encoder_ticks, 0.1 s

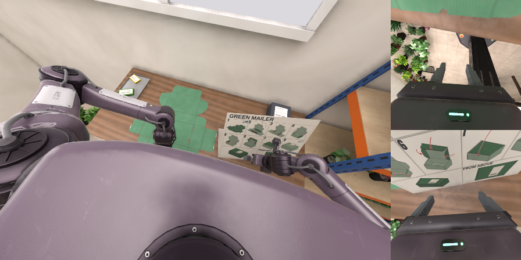R joints -11 60 -25 124 -55 -50 102, 326 -246 944, 26 2 -97, 9 -100 0, 110. L joints 65 50 -112 122 -74 -13 163, 176 200 946, -41 7 -91, 0 -100 -8, 50. Torso joints 916. Base. Camera 113 14 1604, 40 12 -91, 28 -96 0
1917,2731,1766,3461,1420,1478,3205,110,2791,2612,774,3431,1201,1897,3898,50,916,0,0,2048

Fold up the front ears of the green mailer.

1918,2732,1767,3459,1420,1480,3203,110,2791,2609,775,3429,1200,1898,3900,50,916,-21,51,2042
